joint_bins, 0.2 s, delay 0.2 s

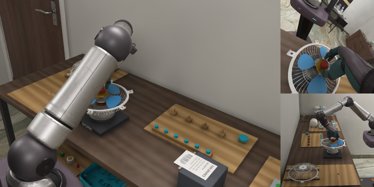R joints 2 52 45 64 -6 101 -131, 490 213 158, 0 1 -100, -98 20 1, 38, tips 15 21 125, 24 73 126, 6 73 125, -10 40 66, -22 39 59. Torso joints 635. Base. Camera -205 -542 751, 67 53 -52, 64 -77 3

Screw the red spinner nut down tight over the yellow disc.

128 128 128 128 128 128 128 101 128 128 128 128 128 128 128 128 128 128 128 128 128 128 128 128 128 128 128
